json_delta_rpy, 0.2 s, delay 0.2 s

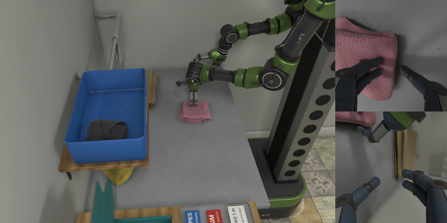R 392 -196 142, 82 1 -58, 58 0 82, 40, tips 0 -29 146, 12 28 146, -12 28 147. L 431 -64 35, 0 2 -100, -4 -100 -2, 34, tips 0 25 145, 12 -26 147, -12 -26 147. Base. Camera 574 1041 1001, -1 -73 -68, -100 4 -3

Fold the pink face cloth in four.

{"left": {"position": {"x": -0.2, "y": 7.2, "z": 16.5}, "rotation": {"roll": 1.0, "pitch": -0.1, "yaw": 0.0}, "grip": 0.24, "thumb": {"thumb_x": 0.0, "thumb_y": 4.1, "thumb_z": 0.6}, "middle": {"middle_x": 0.0, "middle_y": -1.4, "middle_z": 0.6}}}
